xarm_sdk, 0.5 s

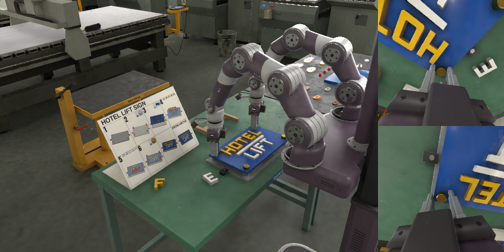R 459 -154 54, 0 -1 -100, -38 92 0, 37. L 460 146 54, 0 0 -100, -42 91 0, 29. Base. Camera -312 1088 871, 61 -62 -49, -73 -68 -4
right.set_servo_cartesian([459.2, -154.2, 54.2, -179.7, -0.2, -157.5])
right.set_gripper_position(335)
left.set_servo_cartesian([460.4, 145.9, 54.4, -180.0, -0.2, -155.0])
left.set_gripper_position(260)
base.move(0.0, 0.0, 0.0)

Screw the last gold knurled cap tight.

right.set_servo_cartesian([440.6, -174.6, 99.5, -179.7, -0.2, -160.5])
left.set_servo_cartesian([446.0, 159.1, 94.7, -180.0, -0.2, -141.5])
